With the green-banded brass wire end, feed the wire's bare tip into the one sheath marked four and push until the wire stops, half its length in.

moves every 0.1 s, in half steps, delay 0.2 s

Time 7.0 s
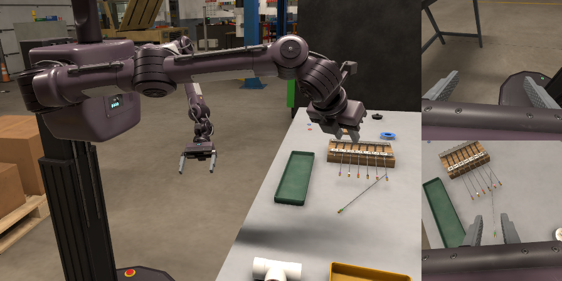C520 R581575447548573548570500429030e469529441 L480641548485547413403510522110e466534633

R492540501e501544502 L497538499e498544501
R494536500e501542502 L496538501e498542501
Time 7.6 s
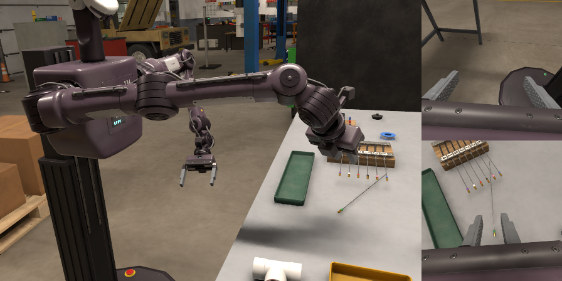C520 R581589447548573548570500429030e469542441 L480654548485547413403510522110e466548633

R494540500e500544500 L497538499e498544501
R494540500e500544500 L498538501e500544500
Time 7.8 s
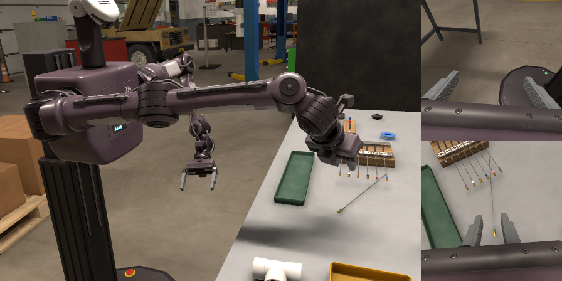C520 R581593447548573548570500429030e469547441 L480659548485547413403510522110e466552633

R493538498e501544502 L498538501e500544500
R494536500e501544502 L498538501e500542500
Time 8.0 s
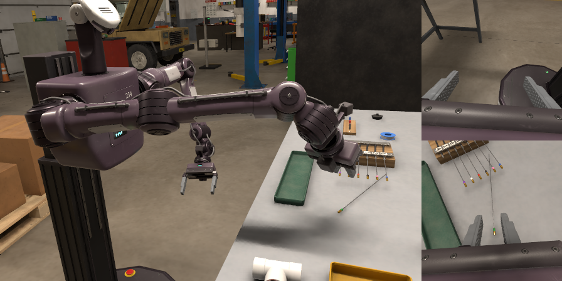C520 R581598447548573548570500429030e469551441 L480663547485547413403510522110e466557633

R492534501e501544504 L497534499e502538499
R494528500e501542504 L497528499e505530496
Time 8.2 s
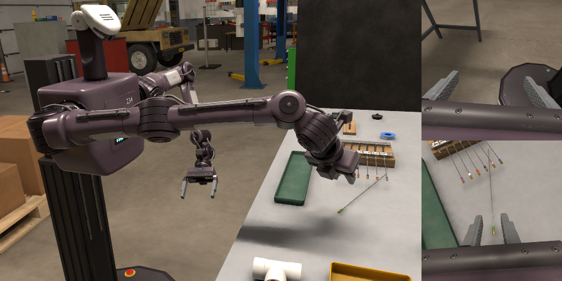C520 R581602446549573548570500429030e469556441 L480667548485547413403510522110e466561633

R494520500e501532502 L497520499e504524499
R494516500e501520502 L497514499e498520501
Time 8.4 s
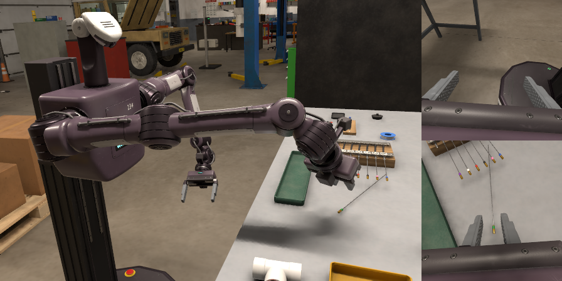C520 R581606447548573548570500429030e469560441 L480671548485547413403510522110e467565633

R494508500e501512502 L500508500e499514503
hold
